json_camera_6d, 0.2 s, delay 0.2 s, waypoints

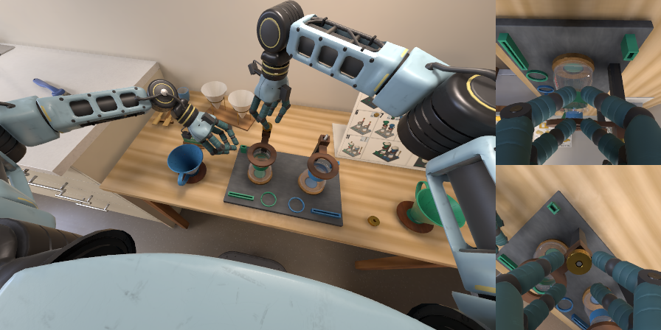R 60 -137 507, 0 54 84, 80 -51 32, 26, tips 18 -21 131, 19 21 131, -19 20 131, -19 -21 131. L -56 -58 536, 70 50 51, 21 -83 52, 3, tips 19 10 131, 19 -10 131, -19 -10 131, -19 10 131. Base. Head 12 57. Camera 1338, 0 -54 -84
{"right": {"position": [0.060, -0.137, 0.507], "rotation": [-0.602, -0.673, 0.431, 0.799, -0.506, 0.325], "gripper": 0.026, "thumb": [0.018, -0.021, 0.131], "index": [0.019, 0.021, 0.131], "middle": [-0.019, 0.020, 0.131], "ring": [-0.019, -0.021, 0.131]}, "left": {"position": [-0.056, -0.058, 0.536], "rotation": [-0.680, 0.265, 0.683, 0.205, -0.826, 0.525], "gripper": 0.003, "thumb": [0.019, 0.010, 0.131], "index": [0.019, -0.010, 0.131], "middle": [-0.019, -0.010, 0.131], "ring": [-0.019, 0.010, 0.131]}, "base": [0.000, 0.000, 0.000], "head": [0.202, 1.001]}

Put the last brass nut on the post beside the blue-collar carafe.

{"right": {"position": [0.061, -0.143, 0.498], "rotation": [-0.602, -0.672, 0.432, 0.799, -0.506, 0.326], "gripper": 0.025, "thumb": [0.018, -0.022, 0.131], "index": [0.019, 0.021, 0.131], "middle": [-0.019, 0.020, 0.131], "ring": [-0.019, -0.021, 0.131]}, "left": {"position": [-0.058, -0.058, 0.536], "rotation": [-0.681, 0.265, 0.683, 0.207, -0.825, 0.526], "gripper": 0.003, "thumb": [0.019, 0.010, 0.131], "index": [0.019, -0.010, 0.131], "middle": [-0.019, -0.010, 0.132], "ring": [-0.019, 0.009, 0.131]}, "base": [0.000, 0.000, 0.000], "head": [0.202, 1.001]}
